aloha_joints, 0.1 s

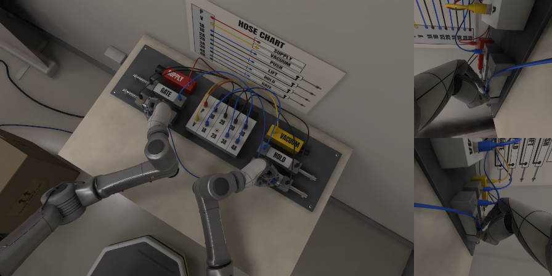R joints 37 11 -36 76 -33 -89 23, 729 -234 60, 8 -78 -63, 99 0 13, 0, tips 17 40 134, 17 64 136, 7 48 68, -11 47 60. L joints 37 13 -37 77 -32 -88 23, 731 247 59, 8 78 -62, -99 1 -12, 1, tips 16 -38 134, 17 -63 136, 7 -47 72, -11 -45 64. Torso joints 790. Base. Camera 529 -104 1087, 20 12 -97, 51 -86 0
[0.642, 0.234, -0.641, 1.341, -0.558, -1.542, 0.399, 0.01, 0.016, -0.038, 0.134, 0.017, -0.063, 0.136, 0.007, -0.047, 0.072, -0.011, -0.045, 0.064, 0.643, 0.201, -0.629, 1.331, -0.584, -1.551, 0.398, 0.00, 0.017, 0.040, 0.134, 0.017, 0.064, 0.136, 0.007, 0.048, 0.068, -0.011, 0.047, 0.060, 0.790, 0.000, 0.000, 0.000]

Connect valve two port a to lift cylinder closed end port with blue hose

[0.642, 0.232, -0.643, 1.325, -0.555, -1.532, 0.407, 0.00, 0.018, -0.043, 0.133, 0.018, -0.058, 0.135, 0.007, -0.047, 0.072, -0.011, -0.045, 0.064, 0.639, 0.201, -0.635, 1.316, -0.586, -1.541, 0.405, 0.00, 0.017, 0.045, 0.133, 0.018, 0.059, 0.134, 0.007, 0.047, 0.071, -0.011, 0.046, 0.063, 0.790, 0.000, 0.000, 0.000]
